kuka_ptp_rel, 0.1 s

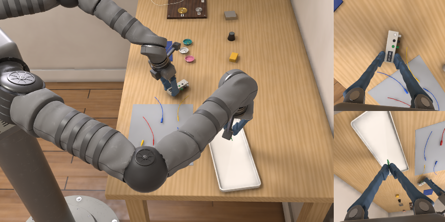R joints 66 76 -67 90 -115 91 124, 532 -506 932, 20 17 -97, -66 76 0, 2. L joints 91 -15 -120 60 -109 71 59, 579 -154 828, 26 0 -97, 1 -100 0, 26. Camera -94 -1005 1872, 41 54 -73, 76 -64 -5

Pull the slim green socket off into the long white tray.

R: PTP_REL {A1 -2.63, A2 1.97, A3 0.18, A4 0.37, A5 2.29, A6 -3.69, A7 1.14}
R: GRIP(0.4)
L: GRIP(0.1)
